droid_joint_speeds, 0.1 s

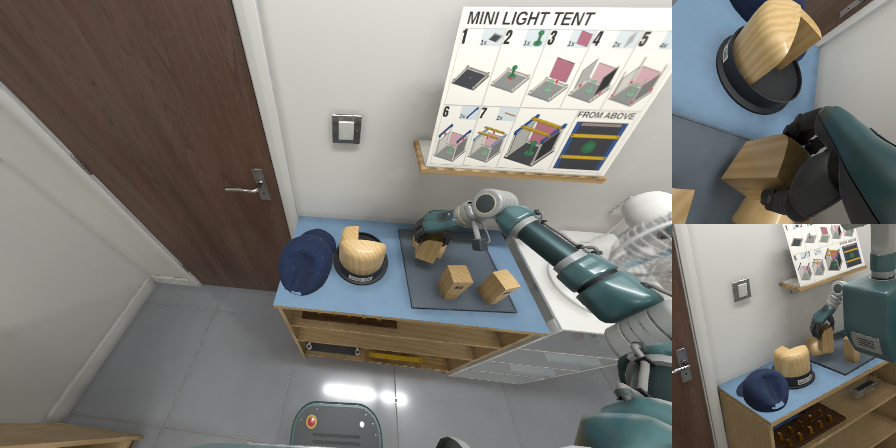R joints 52 58 -59 83 92 -60 -61, 573 -284 138, 13 -16 -98, 32 94 -11, 52, tips 16 14 124, 22 82 125, 4 81 125, -12 78 121, -28 77 109. Torso joints 838. Base. Camera 133 -2 707, 66 3 -75, 4 -100 0

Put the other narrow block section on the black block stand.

[-0.09, 0.08, 0.00, 0.42, -0.69, 0.49, 1.69, 0.61, 0.000, 0.000, 0.000, 0.000, 0.000, 0.000, 0.000, 0.000, 0.000, 0.000, 0.000, 0.000, 0.000, 0.000, 0.000, 0.000, 0.000, 0.000, 0.00]
